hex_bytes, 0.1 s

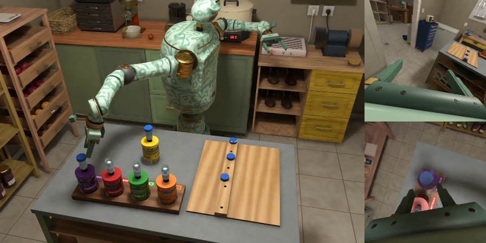R -420 884 1062, -36 93 -11, -32 -1 95, 56. L 559 859 1959, 27 34 -90, -96 -1 -30, 110. Base. Camera 1125, -2 58 82, 100 3 0

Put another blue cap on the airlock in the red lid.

6F17AD7998187E37C97D1800800800800800800000800800800
